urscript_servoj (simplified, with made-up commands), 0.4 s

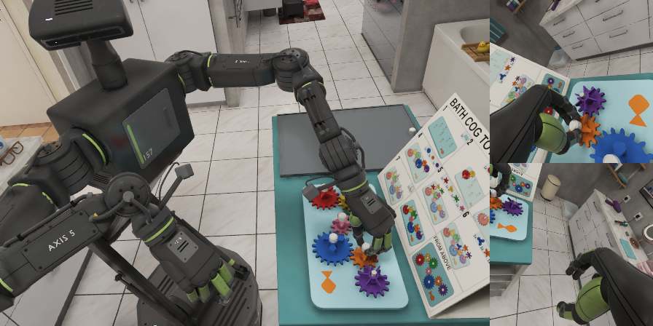R joints 99 72 -83 134 68 -86 68, 411 -268 181, -1 0 -100, 99 -13 -1, 45, tips 15 17 124, 24 76 125, 7 77 125, -10 40 66, -22 39 59. L joints 94 14 -106 69 75 -47 40, 629 4 69, 0 1 -100, -91 41 1, 11, tips 15 -33 124, 24 -58 125, 6 -59 125, -10 -42 56, -22 -42 50. Torso joints 400. Base. Camera 685 -500 738, -43 64 -64, 88 46 -12
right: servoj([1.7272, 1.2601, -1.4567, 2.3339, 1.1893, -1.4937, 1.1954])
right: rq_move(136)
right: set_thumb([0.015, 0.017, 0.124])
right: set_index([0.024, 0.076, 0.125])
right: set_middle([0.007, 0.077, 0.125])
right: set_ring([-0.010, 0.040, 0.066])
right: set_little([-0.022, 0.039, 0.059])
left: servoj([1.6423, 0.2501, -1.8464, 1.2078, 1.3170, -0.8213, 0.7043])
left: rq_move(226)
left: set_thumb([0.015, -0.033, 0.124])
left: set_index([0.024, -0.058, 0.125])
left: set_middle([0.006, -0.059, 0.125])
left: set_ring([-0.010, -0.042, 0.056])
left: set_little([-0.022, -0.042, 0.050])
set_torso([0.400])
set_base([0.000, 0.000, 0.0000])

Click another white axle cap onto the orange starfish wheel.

right: servoj([1.7271, 1.2593, -1.4569, 2.3329, 1.1892, -1.4935, 1.1953])
right: rq_move(135)
right: set_thumb([0.015, 0.016, 0.124])
right: set_index([0.024, 0.077, 0.125])
left: servoj([1.6378, 0.2470, -1.8471, 1.2026, 1.3160, -0.8193, 0.7034])
left: rq_move(255)
left: set_thumb([0.018, -0.065, 0.110])
left: set_index([0.021, -0.042, 0.118])
left: set_middle([0.005, -0.043, 0.116])
left: set_little([-0.021, -0.041, 0.051])
set_base([0.000, 0.000, 0.0001])
